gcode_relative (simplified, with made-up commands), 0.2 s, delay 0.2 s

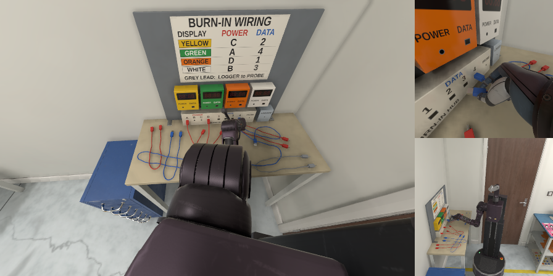R 30 -629 52, 32 -56 -77, -87 -50 0, 1, tips 9 29 104, 13 48 104, 5 37 53, -9 36 47, -18 35 43. Base. Head -78 52. Camera 65 -76 605, 13 -60 -79, -98 -21 0

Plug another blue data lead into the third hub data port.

G91 G1 X0.0 Y-0.4 Z-0.4 A0.0 B0.0 C0.0 S0.0
M100 (thumb) 0.2 -9.2 5.1
M100 (index) -1.5 8.2 4.9
M100 (ring) 0.4 1.2 -0.5
